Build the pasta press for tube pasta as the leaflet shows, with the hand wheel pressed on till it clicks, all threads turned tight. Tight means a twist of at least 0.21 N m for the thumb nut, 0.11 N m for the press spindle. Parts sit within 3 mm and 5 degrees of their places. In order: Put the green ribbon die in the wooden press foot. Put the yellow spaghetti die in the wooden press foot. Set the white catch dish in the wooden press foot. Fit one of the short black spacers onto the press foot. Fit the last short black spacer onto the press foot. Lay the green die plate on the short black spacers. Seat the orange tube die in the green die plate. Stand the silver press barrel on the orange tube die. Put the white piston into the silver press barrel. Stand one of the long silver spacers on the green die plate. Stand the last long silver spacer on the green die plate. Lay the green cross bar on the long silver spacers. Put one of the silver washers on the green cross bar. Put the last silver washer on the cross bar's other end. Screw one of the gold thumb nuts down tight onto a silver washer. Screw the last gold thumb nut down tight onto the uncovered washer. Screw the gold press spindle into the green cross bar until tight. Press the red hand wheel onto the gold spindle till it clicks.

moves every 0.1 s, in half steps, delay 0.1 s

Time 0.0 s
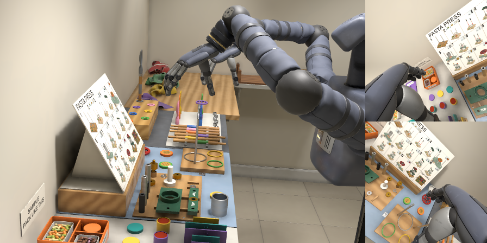C518 R539601658500600499400500494096t515488623i521606624m504606625r487607622l472604602e632562701 L508584552500600500600500506096t515512623i521394624m504394625r487393622l472396602e562564483

hold
R500494500 L500494500
R500482500e500482500 L500482500e500482500
R500466500e500464500 L500466500e500464500
R501454498e500456500 L501454498e500456500
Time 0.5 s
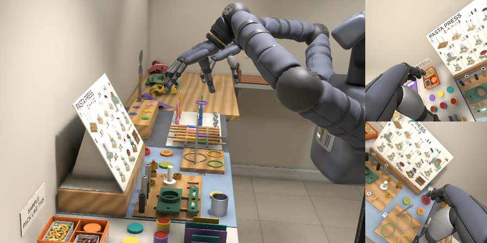C518 R538599658500600499400500494096t515488623i521606624m504606625r487607622l472604602e632560701 L508581552500600500600500506096t515512623i521394624m504394625r487393622l472396602e562563484

R503448500e501456498 L501446498e500454503
R500452500e501458498 L500450500e500456503
R500458500e500460500 L502460501e500460500
R500462500e500460500 L500464500e500462500
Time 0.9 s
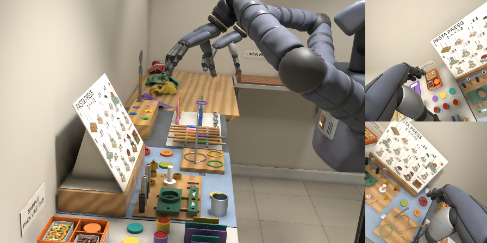C518 R539588658500600500400500494096t515488623i521606624m504606625r487607622l472604602e632551700 L508570552500600500600500506096t515512623i521394624m504394625r487393622l472396602e562553484

R500464500e500462500 L500466500e500462497
R500476500e500466503 L500476500e498468496
R500490500
hold
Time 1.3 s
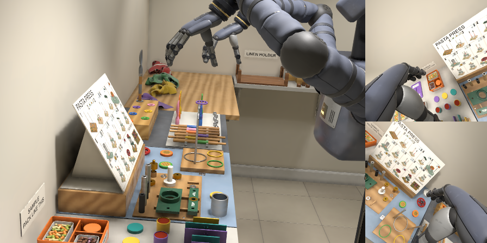C518 R539581658500600499400500494096t515488623i521606624m504606625r487607622l472604602e632542701 L508564552500600500600500506096t515512623i521394624m504394625r487393622l472396602e562545484

L498500499
hold
hold
B500500499
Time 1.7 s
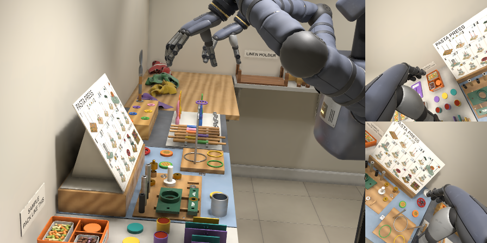C518 R538582658500600499400500494096t515488623i521606624m504606625r487607622l472604602e632542701 L508564552500600500600500506096t515512623i521394624m504394625r487393622l472396602e562544483

B500500495
B500500489
R500500500 B500500481
B499500473
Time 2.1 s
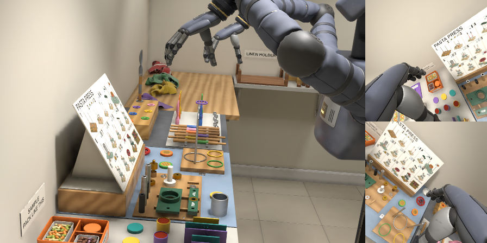C518 R540581660500600500400500496096t515488623i521606624m504606625r487607622l472604602e634542701 L507564555500600500600500504096t515512623i521394624m504394625r487393622l472396602e560544485

L502500504 B499500466
R503500502 B499500460
B499500455
R502500501 B499500449
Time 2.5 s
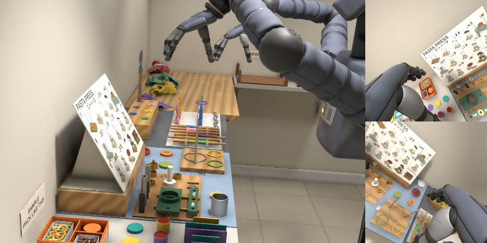C518 R551582671500600500400500507096t515488623i521606624m504606625r487607622l472604602e647542701 L507564570500600500600500493096t515512623i521394624m504394625r487393622l472396602e552544493

B499500443
B499500438
L502498501 B498500434
B498500429
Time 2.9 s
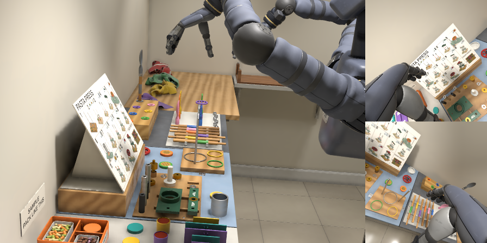C518 R570582685500600500403500525096t515488623i521606624m504606625r487607622l472604602e669542698 L509564594500600500597500475096t515512623i521394624m504394625r487393622l472396602e540544510

R503498500 L502498501 B498500426
B499500423
B498500421
R500500500 B498500419
